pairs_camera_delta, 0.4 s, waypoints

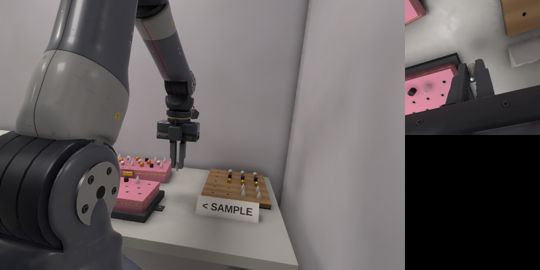R -71 82 645, -5 98 20, 98 9 -15, 11. Base. Camera 1174, 6 -98 -19

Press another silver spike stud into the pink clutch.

position x=-70 y=+8 z=-23 rotation rx=-0.1 ry=-0.1 rz=+0.4 grip=-11 | base forward=+0 left=+0 turn_left=+0.0
